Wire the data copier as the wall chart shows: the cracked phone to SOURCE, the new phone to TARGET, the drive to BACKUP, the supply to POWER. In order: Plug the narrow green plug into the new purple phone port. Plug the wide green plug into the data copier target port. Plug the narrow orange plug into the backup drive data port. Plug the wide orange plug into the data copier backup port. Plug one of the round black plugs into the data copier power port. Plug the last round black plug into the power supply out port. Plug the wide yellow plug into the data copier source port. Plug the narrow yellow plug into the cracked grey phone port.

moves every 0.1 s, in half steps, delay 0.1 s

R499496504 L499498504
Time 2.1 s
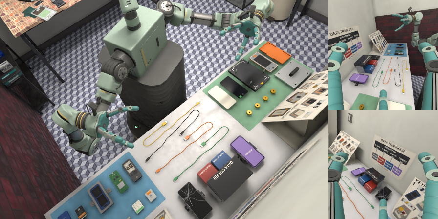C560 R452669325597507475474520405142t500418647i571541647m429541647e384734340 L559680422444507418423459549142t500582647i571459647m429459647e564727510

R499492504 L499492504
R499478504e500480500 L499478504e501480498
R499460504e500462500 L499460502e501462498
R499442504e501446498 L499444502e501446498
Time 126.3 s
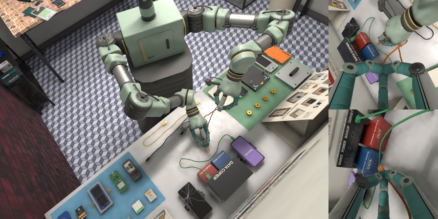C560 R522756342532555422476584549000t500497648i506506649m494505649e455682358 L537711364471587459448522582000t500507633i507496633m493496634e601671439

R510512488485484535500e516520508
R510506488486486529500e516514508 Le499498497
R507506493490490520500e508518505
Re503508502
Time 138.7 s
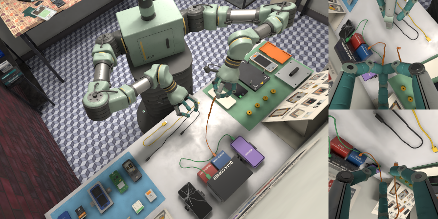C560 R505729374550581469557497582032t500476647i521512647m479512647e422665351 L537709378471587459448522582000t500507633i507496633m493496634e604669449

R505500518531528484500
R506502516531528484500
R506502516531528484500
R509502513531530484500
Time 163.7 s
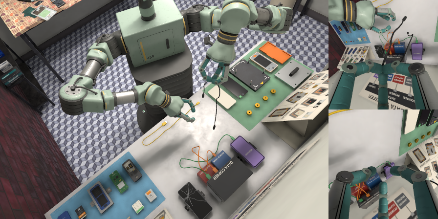C560 R505726366564577495577436493032t500476646i521512646m479512647e404656353 L526666368473587460552549571000t500506633i507495634m493495634e589653425

hold
L499498502
hold
R498498503
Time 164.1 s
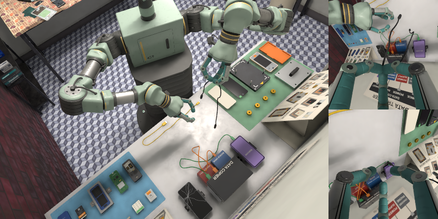C560 R505726366564577495577436493032t500476646i521512646m479512647e403656353 L527666368471587459555550567000t500506633i507495634m493495634e590656425

hold
hold
hold
hold
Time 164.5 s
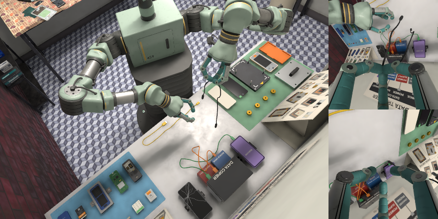C560 R505726366564577495576436493032t500476646i521512646m479512647e403656353 L526666368471587459555550567000t500506633i507495634m493495634e590656425

R497498501
L496498502
hold
hold
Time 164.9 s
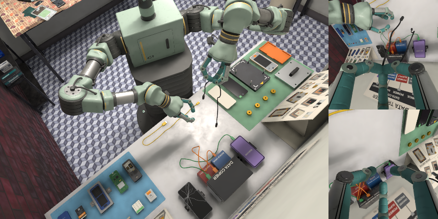C560 R505727366564577495577436493032t500476646i521512646m479512647e403656353 L526666368471587459555550567000t500506633i507495634m493495634e590656425

hold
hold
hold
hold
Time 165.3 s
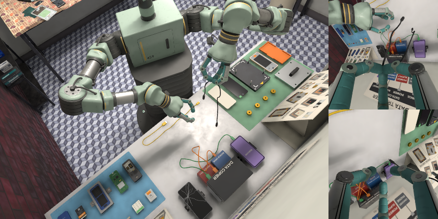C560 R505727366564577495577436493032t500476646i521512646m479512647e403656353 L526666368471587459555550567000t500506633i507495634m493495634e590656425

hold
hold
hold
R512506496497486501500
R525512490494470501500
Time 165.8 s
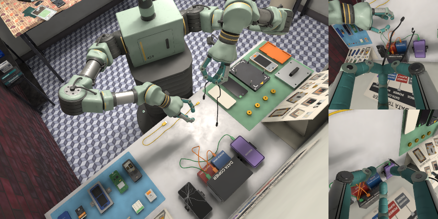C560 R505727366564577495577436494032t500476646i521512646m479512647e403656353 L526666368471587459555550567000t500506633i507495634m493495634e590656425

R537518483493460503500
R541516481494458501500
R541518481494458501500
R541516481493458500500 L496496502
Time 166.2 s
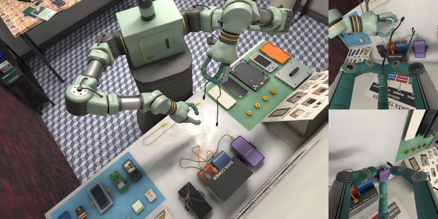C560 R511730363562578507577437513032t500476646i521512646m479512647e409656353 L526666368471587459555550567000t500506633i507495634m493495634e590656425

R540518482493458500500 L496496502
R538518484493458500500
R538518484494456501500
R540518485494456501500
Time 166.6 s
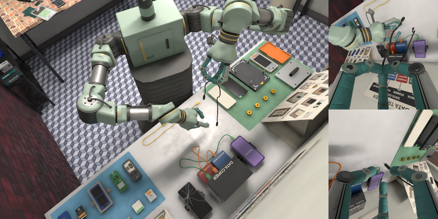C560 R518734360558579520571439535032t500476646i521512646m479512647e415667350 L526666368471587459555550567000t500506633i507495634m493495634e590655425

R541518484494458501500
R544518487493460500500
R542518498494468498500e567536507
R540520511496476500500
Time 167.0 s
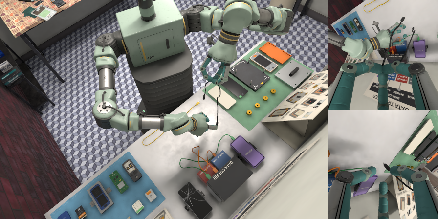C560 R526737357551580531560441554032t500476646i521512646m479512647e425679349 L526666368471587459555550567000t500506633i507495634m493495634e590655425

R535520520
R531516526
R526510526
R520506525
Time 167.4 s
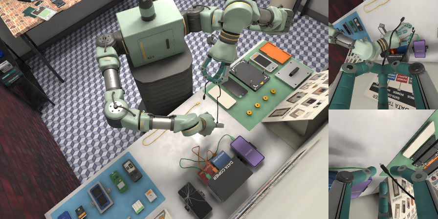C560 R533741360548580534555441559032t500476646i521512646m479512647e435682351 L526666368471587459555550567000t500506633i507495634m493495634e590655425

R512502515
hold
R499498502
hold
hold
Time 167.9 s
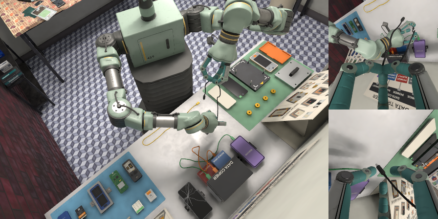C560 R535742363548581534555442559032t500476646i521512646m479512647e437683352 L526666368471587459555550567000t500506633i507495634m493495634e590655425

R498496506
R501496510t500504500i496498500m504498500
Rm505497500
R500496504t500504500i496498500
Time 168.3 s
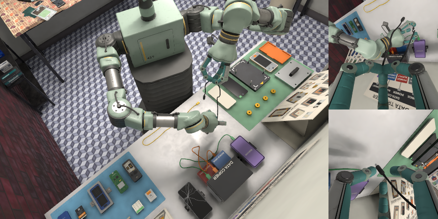C560 R535742363549580534555441559031t500477646i521512647m480512647e438682352 L526666368471587459555550567000t500506633i507495634m493495634e590655425

Rt500504500i496498500m505497500
Rt500504500i496498500m505497500
Rt500504500i496498500m505497500
Rt500504500i495498500m505497500
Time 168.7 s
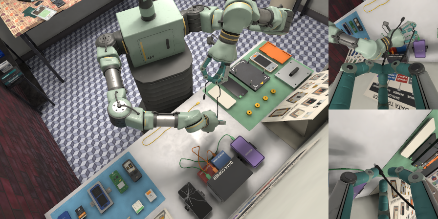C560 R536742364549581534555442559019t500482646i516509647m485508647e438682352 L526666368471587459555550567000t500506633i507495634m493495634e590655425

Rt500504500i496498500m505497500
Rt500504500i496497500m505497500
Rt500504500i495497500m505497499
Rt500504500m505497499
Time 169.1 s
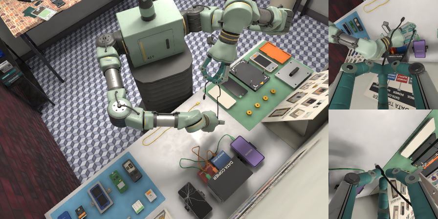C560 R536742364549580534555442559009t500487646i511507647m491505647e438682352 L526666368471587459555550567000t500506633i507495634m493495634e590655425

Rt500505500i495497499m505497499
Rt500505500i495497499m506497499
Rt500499500i494497499m506497499
Ri494497499m507497499
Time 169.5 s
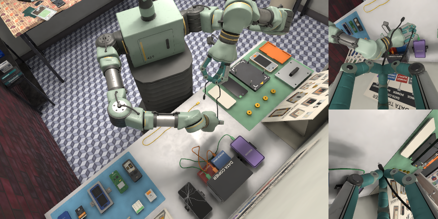C560 R536742364549581534555442559002t500491647i509504648m493503648e438682352 L526666368471587459555550567000t500506633i507495634m493495634e590655425

Ri493497498
Ri492497498
Rt500507497i490496494m510495493
Rt500513494i482492488m518491487
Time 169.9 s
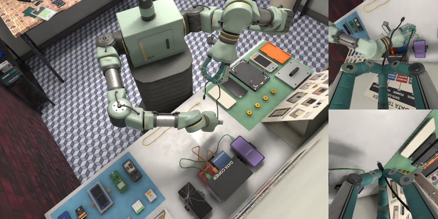C560 R536742364549580534555441559002t500488647i508503649m494502649e438682352 L526666368471587459555550567000t500506633i507495634m493495634e590655425

Rt500519490i475488481m526487480
Rt500516491i477489483m524488482
Ri478489484
hold
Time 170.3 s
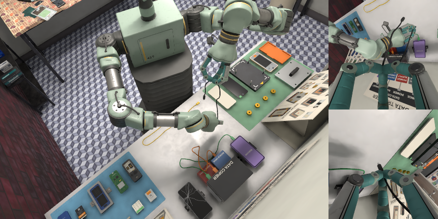C560 R536742364549580534555441559000t500492646i506502647m495501648e438682352 L526666368471587459555550567000t500506633i507495634m493495634e590655425

R496496502t500515491i477488483m524487482
hold
Rt500516491i476488482m525487481
hold
Rt500516490m526487480
Rt500517490i475487481m526486480
R497496501494494498500 L496500502t500488491i484510486m516510486
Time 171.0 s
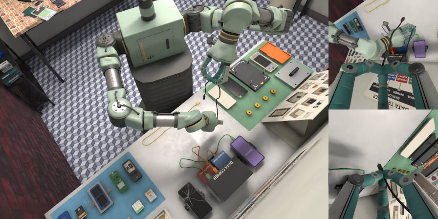C560 R536742364549581534555442559000t500493646i506502647m495501648e438682352 L526666368471587459555550567000t500506633i507495634m493495634e590655425

R494496501482484495500 L498502503t500488490i484510485m516510485
R493494500469476492500 L500508504
R488494497463474491500 L501512506
R485492493462474493500e491476499 L500518507
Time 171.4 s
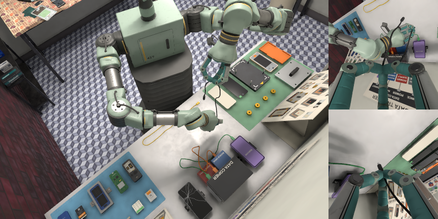C560 R535741363548583529547448571000t500493646i506502647m495501648e438681352 L527668369471587459555550567000t500506633i507495634m493496634e590656425

R481492488462474493500 L500522507
R478490486462474493500 L502528508
R474492486462474493500 L504532509
R473490483462474493500 L504538509
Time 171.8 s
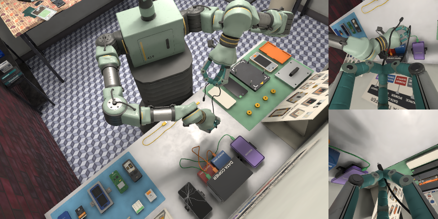C560 R532741361548586517532465588000t500493646i506502647m495501648e435677351 L527672370471587459555550567000t500506633i507495634m493496634e592659426

R470490481461474494500 L504544512
R471490479461474494500 L505546510e514544504
R470492476461476494500 L505548510e514548504
R472494473461476494500 L505548510
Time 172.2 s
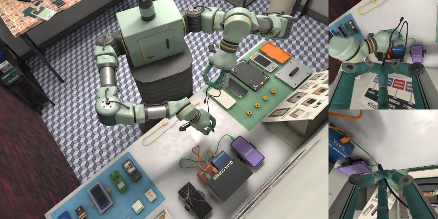C560 R527739356550587504516486598000t500493646i506502647m495501648e430674350 L529680371471586459555550567000t500506633i507495634m493496634e595665428

R474494467460476496500 L504548512
R478496464460478496500 L505548510
R481496459460478496500 L504548509
R484500459458478495500 L502548508
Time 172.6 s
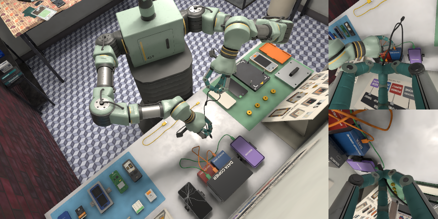C560 R523739350553584490501511599000t500493646i506502647m495501648e424674350 L530690373471586459555550567000t500506633i507495634m493496634e597672430

R487502456457478497500 L502548508
R490506456457480497500 L502546508
R494508454457482497500 L503542507
R496512455457482497500 L501538506
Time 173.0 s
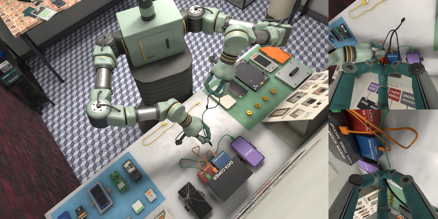C560 R522739341557579476489536593000t500493646i506502647m495501648e420676349 L531699374471587459555550567000t500506633i507495634m493496634e599679432

R499514457456484498500 L500532504
R501514461457484501500e497526498 L500528504e500532500
R506514464455486500500 L500522504
R509512468455486500500 L498518503
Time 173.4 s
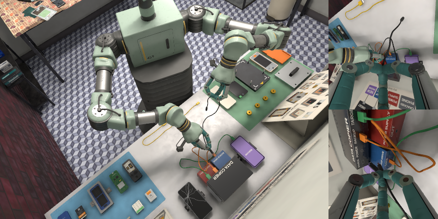C560 R522742333561570463480559578000t500493646i506502647m495501648e419682349 L531705375471587459555550567000t500506633i507495634m493496634e600684434

R513512473455488500500 L499512502
R513510475455488500500 L499506502
R514510478454490502500
R515510481456492503500
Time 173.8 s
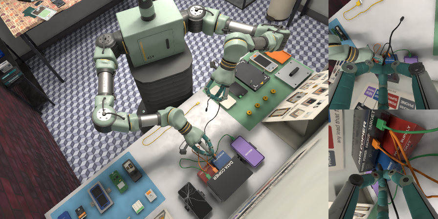C560 R525744327564558450474578557000t500493646i506502647m495501648e420689349 L532708375471587459555550567000t500506633i507495634m493496634e600687435

R515506484458492502500
R512504489468494501500
R504500493
R499496497493500500500
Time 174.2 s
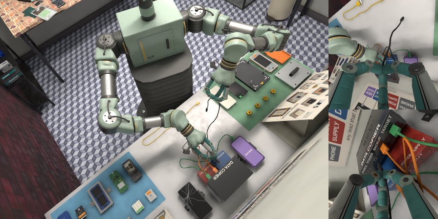C560 R528746323566546441471589536000t500493646i506502647m495501648e423696350 L532708375471587459555550567000t500506633i507495634m493496634e600687435

R497496501
hold
hold
R502496501497502498500
R506496499495502497500
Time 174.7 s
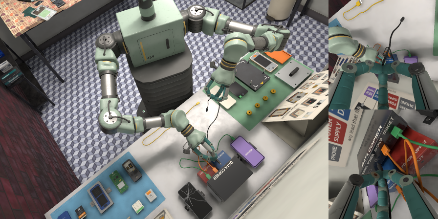C560 R528746323566545440471589534000t500493646i506502647m495501648e423697350 L532708375471587459555550567000t500506633i507495634m493496634e600687435

R508496495495502497500
R507496493
R505496492
R504496493
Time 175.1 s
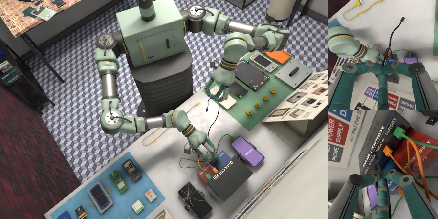C560 R530745322566542438472590533000t500493646i506502647m495501648e424698350 L532708375471587459555550567000t500506633i507495634m493496634e600687435

R504496493
R504496493
R504496493
R505498492t500516490 L497498501
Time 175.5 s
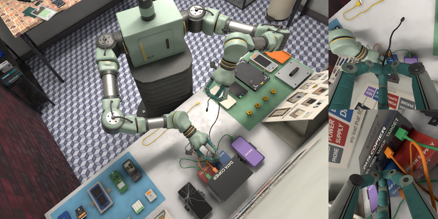C560 R531745321566542438472590533000t500493646i506502647m495502648e425698350 L532708375471587459555550567000t500506633i507495634m493496634e600687435

hold
hold
hold
R503496492
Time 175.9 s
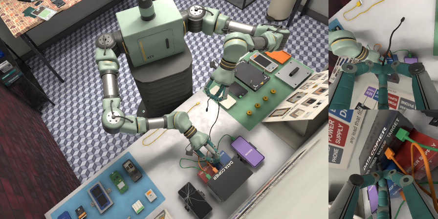C560 R531745321566542438472590533000t500493645i506503647m495502648e426698350 L531708375471587459555550567000t500506633i507495634m493496634e600687435

R505494489
R506494487
R509494486
R510494485
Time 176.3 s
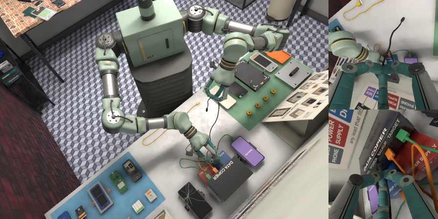C560 R531745320566543438472590533000t500494645i506503647m495502648e426697350 L531708375471587459555550567000t500506633i507495634m493496634e600687435

R511492483
hold
hold
R502496497i476486481
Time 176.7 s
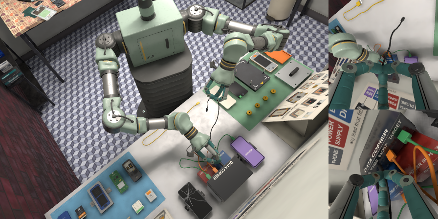C560 R532745319566543438472590533000t500494645i505503647m495503648e427697350 L531708375471587459555550567000t500506633i507495634m493496634e600687434

R498500503t500514492i477486482m525486480
Rt500508495i484490488m518490487
Rt500498499i498499495m503499494
Rt500490501i508505499m492505498
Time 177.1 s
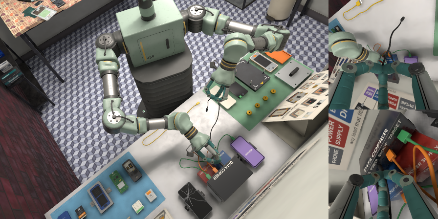C560 R532745319566542438472590533000t500493645i506503647m495502648e426697350 L532708375471587459555550567000t500506633i507495634m493496634e600687435

Rt500489502i510506500m490507499
Rt500492502i510506501m490507500
Ri506504501
Ri501501500m498501500
